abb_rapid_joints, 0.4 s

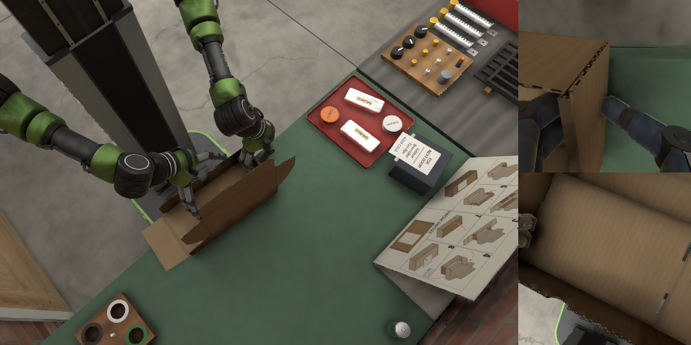R joints -20 -22 104 52 -68 63, 344 -20 85, 36 26 -90, 39 -91 -11, 126, tips 0 -85 140, 12 84 141, -12 80 143. L joints -25 -15 94 -30 -80 -65, 367 126 22, 14 -23 -96, 17 96 -21, 1, tips 0 5 142, 12 -13 144, -12 -13 145. Torso joints 835. Base. Camera 702 -136 989, -30 24 -92, 69 72 -4
T_ROB_R: MoveAbsJ [-20.0,-22.3,103.7,52.5,-67.9,63.4], vmax, fine, tool0;
T_ROB_R: g_MoveTo 126.1;
T_ROB_R: Set_thumb [0.0,-84.5,139.8];
T_ROB_R: Set_index [11.5,83.8,141.1];
T_ROB_R: Set_middle [-11.5,79.7,143.1];
T_ROB_L: MoveAbsJ [-24.6,-15.1,93.9,-30.0,-79.5,-64.8], vmax, fine, tool0;
T_ROB_L: g_MoveTo 0.6;
T_ROB_L: Set_thumb [0.0,4.9,142.2];
T_ROB_L: Set_index [11.5,-13.1,144.3];
T_ROB_L: Set_middle [-11.5,-12.6,144.6];
Set_torso [835.5];
Set_base [0.0,0.0,0.0];

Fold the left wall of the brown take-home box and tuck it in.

T_ROB_R: MoveAbsJ [-34.5,-17.5,105.1,24.7,-47.5,110.4], vmax, fine, tool0;
T_ROB_R: Set_thumb [0.0,-84.8,140.1];
T_ROB_R: Set_index [11.5,83.7,141.2];
T_ROB_R: Set_middle [-11.5,84.2,141.0];
T_ROB_L: MoveAbsJ [-24.6,-15.1,93.9,-30.0,-79.5,-64.7], vmax, fine, tool0;
T_ROB_L: g_MoveTo 0.0;
T_ROB_L: Set_thumb [0.0,-12.8,132.7];
T_ROB_L: Set_index [11.5,0.2,139.0];
T_ROB_L: Set_middle [-11.5,2.8,138.2];
Set_base [0.0,0.1,0.0];
